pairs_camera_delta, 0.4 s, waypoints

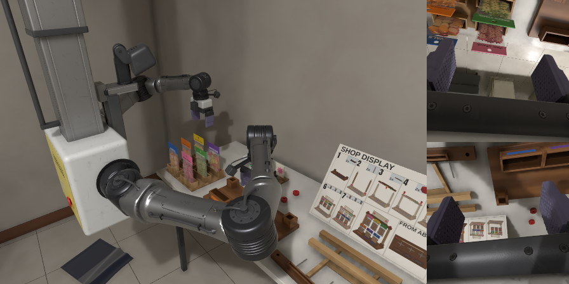R 141 143 948, 4 90 43, -64 -31 71, 93. L -48 -97 1340, 4 90 44, 59 33 -73, 94. Camera 801, -4 -90 -44

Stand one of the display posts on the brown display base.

R: position x=+128 y=-9 z=+2 rotation rx=-3.7 ry=-22.6 rz=-9.8 grip=-53 | L: position x=+1 y=-1 z=+0
